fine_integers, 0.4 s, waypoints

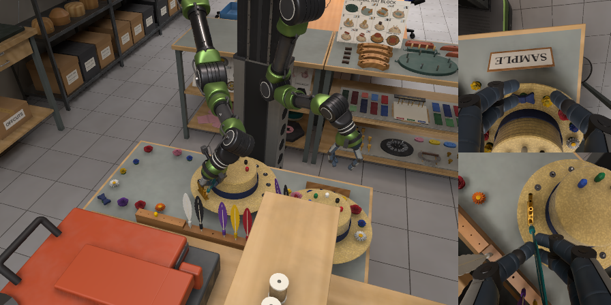R 529 132 188, -29 -32 -90, -89 44 13, 0, tips 0 -6 145, 12 8 146, -12 6 147. L 191 489 170, 0 0 -100, -3 100 0, 40, tips 0 29 146, 12 -28 146, -12 -28 146. Base. Camera 1324 677 1086, -67 -40 -62, -51 86 -1
52911,13243,18790,14539,-22812,1661,0,0,-646,14538,1152,838,14650,-1151,626,14696,19086,48869,17028,-485,31393,2,3957,0,2893,14565,1152,-2764,14635,-1152,-2784,14643,0,0,0

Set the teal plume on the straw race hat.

52615,12743,17583,14571,-22885,1673,0,0,435,14042,1151,7,14297,-1151,-307,14311,19082,48855,17034,-486,31391,7,3948,0,2873,14581,1151,-2802,14642,-1152,-2822,14650,11,-1,1
